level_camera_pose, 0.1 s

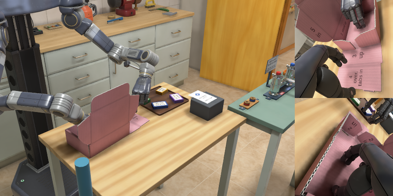R -222 723 972, 4 100 -3, 67 -1 75, 57, tips 15 11 124, 24 83 125, 6 82 125, -10 40 66, -21 39 59. L -45 683 1162, -11 99 -13, 22 15 96, 57, tips 15 -11 124, 23 -83 126, 6 -83 125, -10 -40 66, -21 -39 59. Base. Camera 741, 0 48 88, 100 -1 0
R445681493504600497567499575057t500500500i500500500m500500500r500500500l500500500 L489671540489599487522515596057t500500500i500500500m500500500r500500500l500500500 B500500500

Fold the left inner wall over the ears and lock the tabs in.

R444686493504600497567500575056t502505500i500506501 L491672543494599489539513591057
